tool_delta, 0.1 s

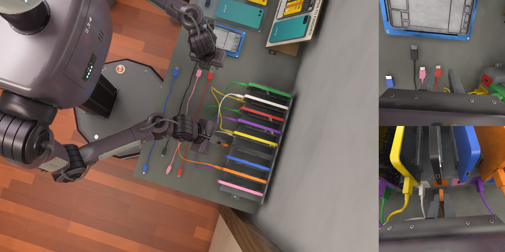R 104 1298 74, 64 74 -20, -30 0 -96, 8. L 75 1274 349, 21 98 -7, 93 -22 -29, 28. Base. Camera 1334, 0 99 10, 100 0 0

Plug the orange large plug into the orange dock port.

R510499508500500500492 L500500500 B500500500
